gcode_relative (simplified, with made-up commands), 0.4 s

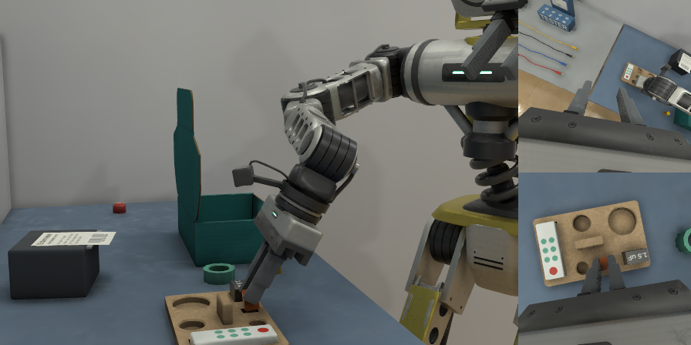R 602 -31 43, 36 -31 -88, -46 -88 12, 13. L 499 236 337, 68 -18 -71, -26 -97 0, 44. Base. Camera 1134 563 329, -67 -73 -16, -74 68 0

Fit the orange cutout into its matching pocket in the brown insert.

T1 G91 G1 X1.1 Y-0.4 Z-6.2 A1.7 B-6.4 C-0.1 S0.0
